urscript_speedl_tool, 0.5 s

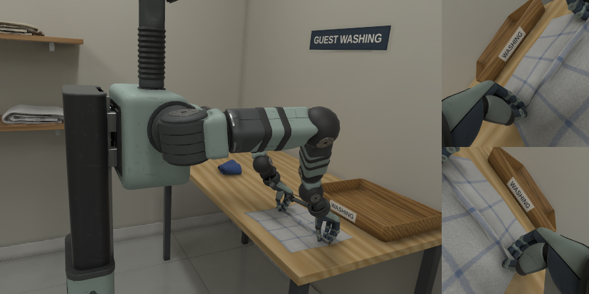R 360 535 965, 0 100 0, 87 1 49, 12, tips 12 24 105, 17 49 106, 4 48 105, -10 47 102. L 264 535 1163, -1 100 -2, -93 -1 -36, 4, tips 13 -30 105, 17 -45 106, 3 -47 105, -11 -47 102. Base. Camera 548, 2 26 97, 100 -6 0

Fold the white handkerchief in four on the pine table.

speedl(in_tool([0.000, 0.006, 0.000, 0.00, 0.00, 0.00]), a=5) # right
rq_move(255) # right
set_thumb([0.001, 0.012, -0.002]) # right
set_index([0.000, -0.015, -0.002]) # right
set_middle([0.000, -0.013, 0.000]) # right
set_ring([0.000, -0.012, 0.000]) # right
speedl(in_tool([-0.001, -0.005, 0.000, -0.02, -0.01, 0.00]), a=5) # left
rq_move(255) # left
set_thumb([0.000, -0.006, -0.002]) # left
set_index([0.000, 0.003, -0.001]) # left
set_middle([0.000, 0.013, 0.001]) # left
set_ring([0.000, 0.012, 0.000]) # left
set_base([0.000, 0.000, 0.000])
